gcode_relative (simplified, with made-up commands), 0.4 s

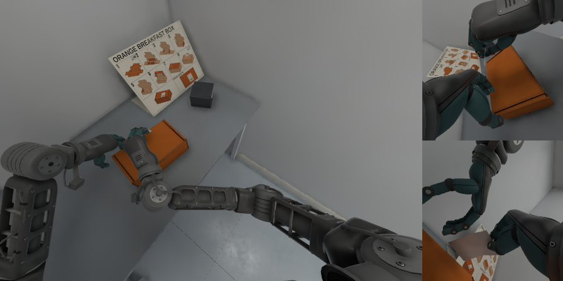R 566 81 989, 86 -20 -47, 51 26 82, 0, tips 15 42 123, 20 52 125, 4 52 124, -12 49 120. L 562 198 935, 15 15 -98, -57 82 4, 60, tips 15 -9 124, 21 -84 125, 4 -85 125, -12 -85 122. Base. Camera 220 -27 1435, 45 -20 -87, -41 -91 0

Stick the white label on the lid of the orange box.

T1 G91 G1 X-3.0 Y-1.7 Z-21.4
T2 G91 G1 X0.0 Y0.0 Z0.0 A0.0 B0.0 C0.0 S60.1
